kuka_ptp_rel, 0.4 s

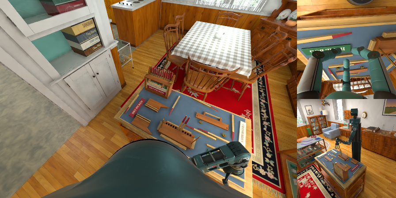R joints 74 17 101 -27 -103 -109, 183 -406 966, 25 -3 -97, 85 48 20, 32, tips 0 -24 152, 21 12 153, -21 12 153. Torso joints 793. Base. Camera 103 0 1679, 59 1 -81, 1 -100 0

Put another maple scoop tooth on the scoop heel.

PTP_REL {A1 -2.45, A2 -0.04, A3 -10.96, A4 -9.37, A5 9.14, A6 -2.83}
GRIP(32.6)
